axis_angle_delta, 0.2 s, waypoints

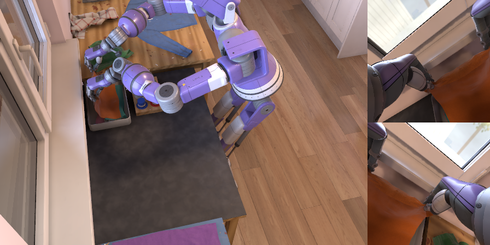R 657 -199 157, 26 0 -96, 96 -1 26, 0, tips 14 38 124, 21 49 125, 4 46 125, -13 47 121. L 659 -20 158, 27 0 -96, -96 2 -27, 0, tips 14 -36 126, 21 -49 125, 4 -46 125, -13 -47 121. Base. Camera 513 1193 1392, -14 -61 -78, -97 22 -1

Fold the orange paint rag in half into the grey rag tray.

right position: 1.0 0.0 -1.5; rotation: 0.02 -1.00 0.00 2.1; thumb: 0.7 4.3 -2.6; index: -0.3 -2.6 -1.5; middle: 0.2 -1.2 -0.7; ring: 0.0 0.1 0.0
left position: 1.1 0.0 -1.4; rotation: 0.02 -1.00 0.00 2.1; thumb: 0.8 -4.9 -2.9; index: -0.5 2.7 -1.5; middle: 0.2 1.2 -0.7; ring: 0.0 0.0 0.0
base: 0.0 0.0 0.0
